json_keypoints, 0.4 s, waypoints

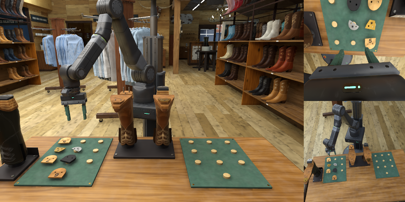R 484 -201 852, 2 5 -100, 38 -92 -4, 66. Base. Camera 1266 435 1209, -92 -29 -28, -30 95 -1
{"arm": {"points": [481.7, -207.7, 971.6, 467.4, -161.6, 853.7, 500.4, -240.8, 850.0]}, "base": [0.0, 0.0, 0.000]}

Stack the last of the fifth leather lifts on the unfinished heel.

{"arm": {"points": [502.3, -285.4, 868.1, 485.4, -241.5, 749.6, 518.9, -320.6, 746.7]}, "base": [-0.1, 0.1, 0.000]}
